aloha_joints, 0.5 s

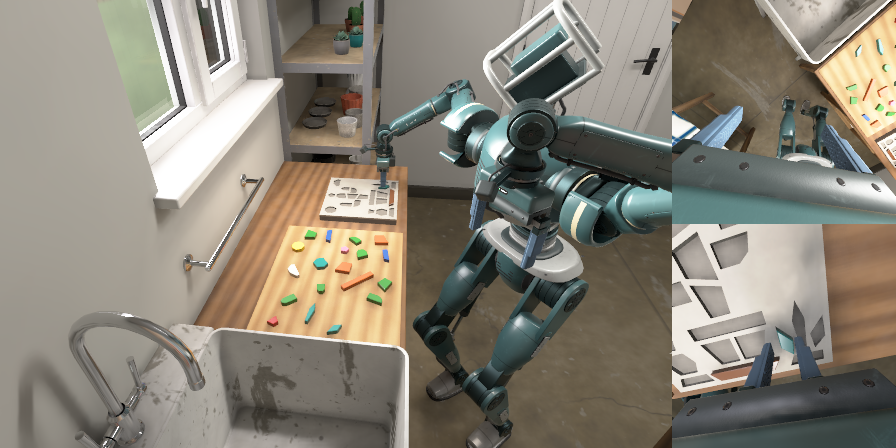R joints 84 131 -115 103 -93 61 7, 71 -614 58, -2 1 -100, -58 -81 1, 30. L joints 149 47 -119 101 -50 101 -132, 381 239 452, 0 0 -100, 0 -100 0, 110. Torso joints 401. Base. Camera 867 614 887, -35 -74 -58, -90 44 -3
[2.605, 0.827, -2.077, 1.771, -0.874, 1.755, -2.309, 1.00, 1.459, 2.291, -2.014, 1.793, -1.623, 1.065, 0.124, 0.27, 0.401, 0.000, 0.000, 0.000]

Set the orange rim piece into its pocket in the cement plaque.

[2.605, 0.827, -2.077, 1.770, -0.874, 1.755, -2.310, 1.00, 1.413, 2.236, -1.949, 2.007, -1.705, 1.100, 0.316, 0.27, 0.400, 0.000, 0.000, 0.000]
